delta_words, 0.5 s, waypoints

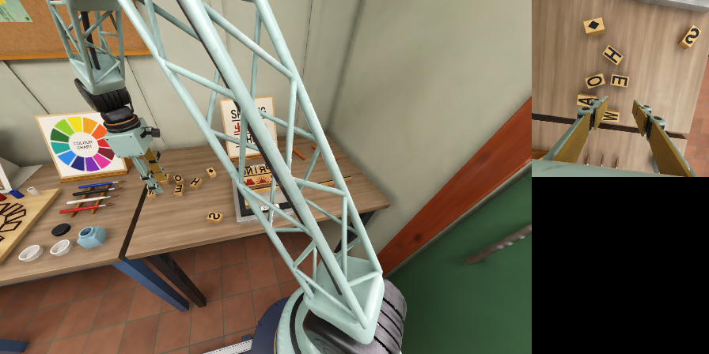R -429 501 509, 3 100 -1, 22 -1 -97, 62. Base. Head -29 43. Camera 584, 0 68 73, 100 0 0

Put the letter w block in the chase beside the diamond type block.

R left 52 down 17 away 9 tipleft 1 B500500500 E501500
